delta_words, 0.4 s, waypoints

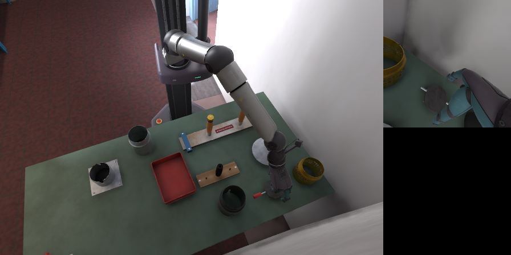R 344 905 262, 0 100 0, 35 0 -94, 96, tips 15 -10 124, 24 103 125, 6 104 125, -10 40 66, -22 39 59. Base. Camera 987, -1 86 52, 100 2 0

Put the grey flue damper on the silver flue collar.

R left 2 down 51 tipaway 0t500500500i500501500m500500500r500500500l500500500
